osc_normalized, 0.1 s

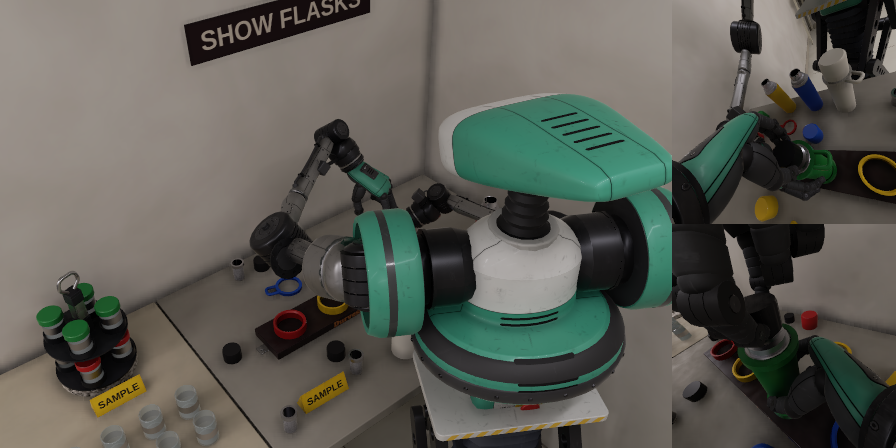R 482 146 95, -55 46 -70, 64 77 0, 52, tips 15 12 125, 24 79 125, 6 80 125, -10 42 56, -22 41 51. L 481 145 217, -1 1 -100, 48 88 1, 34, tips 16 -22 124, 23 -71 125, 6 -70 125, -10 -43 56, -22 -42 51. Base. Camera -726 345 1116, 80 -7 -60, -12 -99 -3

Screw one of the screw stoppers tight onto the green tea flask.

[0.000, 0.000, 0.000, 0.000, 0.000, 0.000, 0.22, 0.000, 0.000, 0.000, 0.000, 0.000, 0.000, 0.000, 0.000, 0.000, 0.000, 0.006, -0.004, 0.000, 0.000, 0.000, 0.000, 0.000, 0.000, 0.004, 0.005, -0.014, 0.60, -0.004, 0.006, 0.004, 0.000, 0.000, 0.000, 0.000, 0.000, 0.000, 0.000, 0.000, 0.000, 0.000, 0.000, 0.000, 0.000, 0.000, 0.000]
